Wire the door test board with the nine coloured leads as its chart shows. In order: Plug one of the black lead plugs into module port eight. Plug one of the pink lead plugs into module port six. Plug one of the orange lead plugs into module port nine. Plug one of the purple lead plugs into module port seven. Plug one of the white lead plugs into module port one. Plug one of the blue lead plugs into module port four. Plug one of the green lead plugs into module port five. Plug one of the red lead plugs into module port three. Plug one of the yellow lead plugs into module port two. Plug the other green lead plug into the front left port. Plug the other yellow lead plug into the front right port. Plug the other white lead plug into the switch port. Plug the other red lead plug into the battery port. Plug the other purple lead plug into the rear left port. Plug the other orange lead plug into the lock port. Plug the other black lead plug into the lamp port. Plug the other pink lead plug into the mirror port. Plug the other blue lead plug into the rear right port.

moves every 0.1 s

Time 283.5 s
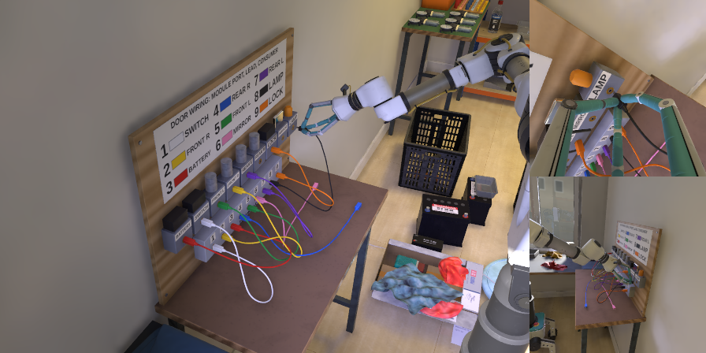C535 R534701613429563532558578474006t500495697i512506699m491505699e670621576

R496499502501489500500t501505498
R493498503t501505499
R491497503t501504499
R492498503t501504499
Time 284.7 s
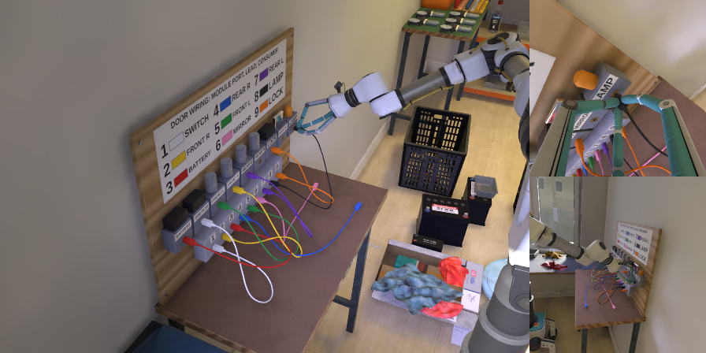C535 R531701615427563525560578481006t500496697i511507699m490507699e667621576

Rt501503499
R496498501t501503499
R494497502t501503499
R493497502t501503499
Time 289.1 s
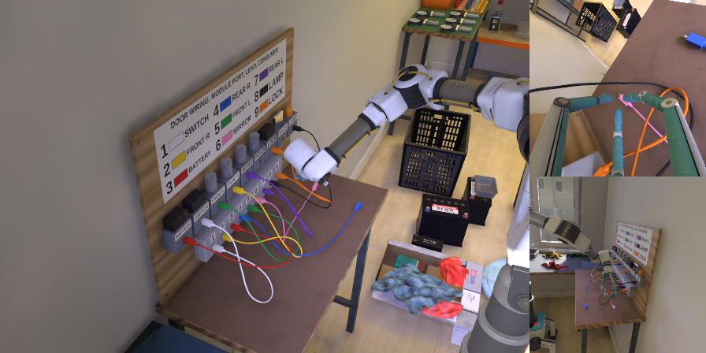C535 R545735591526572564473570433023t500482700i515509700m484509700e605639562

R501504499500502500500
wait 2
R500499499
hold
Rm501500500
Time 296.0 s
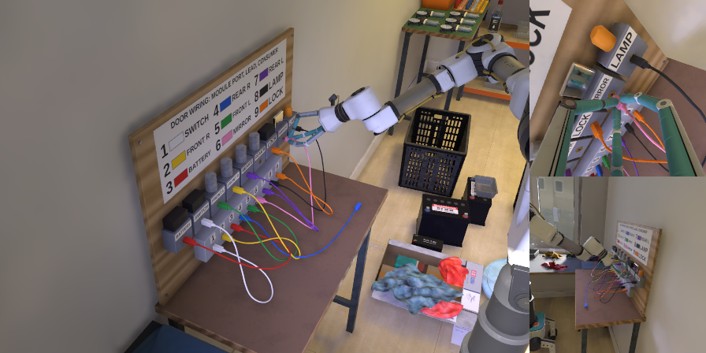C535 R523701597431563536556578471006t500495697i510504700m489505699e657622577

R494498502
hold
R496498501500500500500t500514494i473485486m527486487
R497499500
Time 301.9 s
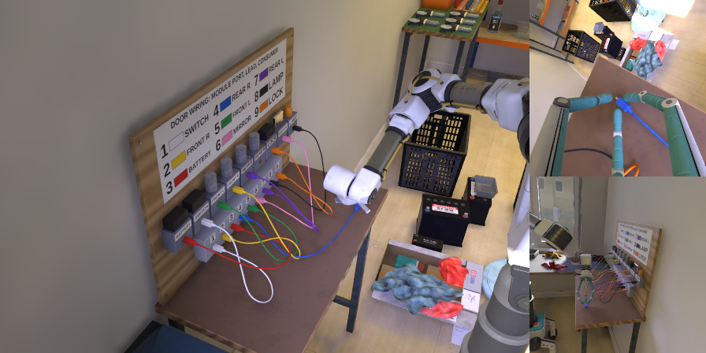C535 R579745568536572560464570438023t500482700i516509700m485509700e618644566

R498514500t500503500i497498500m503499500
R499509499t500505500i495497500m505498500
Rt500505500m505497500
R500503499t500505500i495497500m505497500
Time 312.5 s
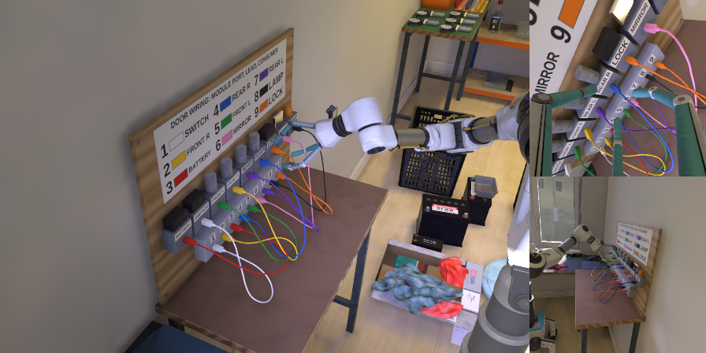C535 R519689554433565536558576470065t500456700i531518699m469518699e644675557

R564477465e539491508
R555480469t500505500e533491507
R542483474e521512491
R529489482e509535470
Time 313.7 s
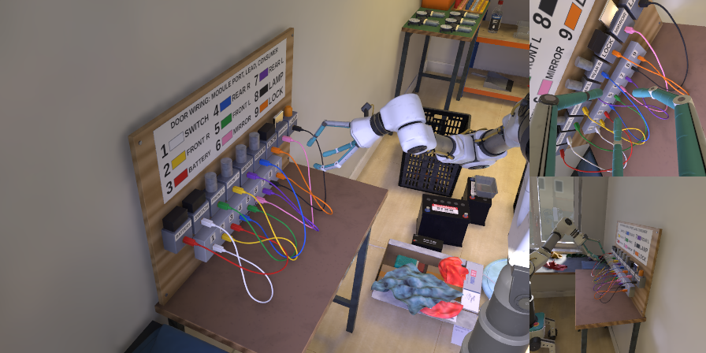C535 R538682543433565536558576470060t500464700i531518699m469518699e655684551

hold
hold
hold
hold
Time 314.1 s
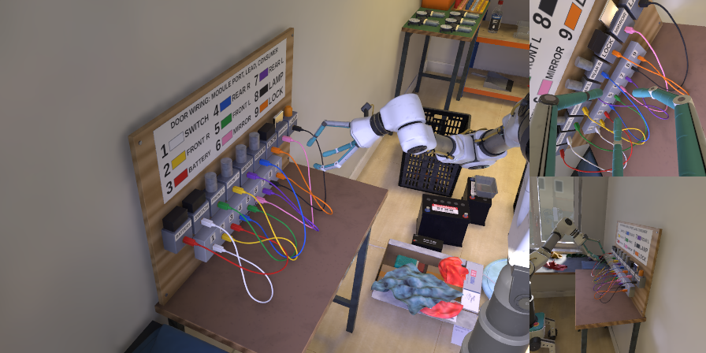C535 R538682543433565536558576470060t500464700i531518699m469518699e655684551

done
